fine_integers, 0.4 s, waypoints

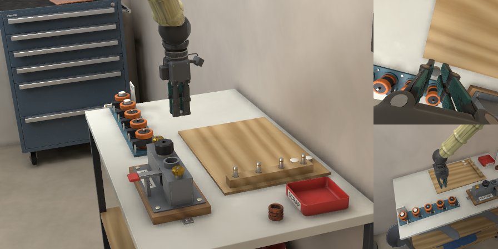R 765 -37 97, 0 0 -100, -4 -100 0, 18. Camera 311 -1546 686, 28 88 -38, 95 -32 -6
76499,-3664,9745,31376,-705,-19,1811

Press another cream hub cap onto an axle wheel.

69049,10593,11102,31393,-699,-52,0
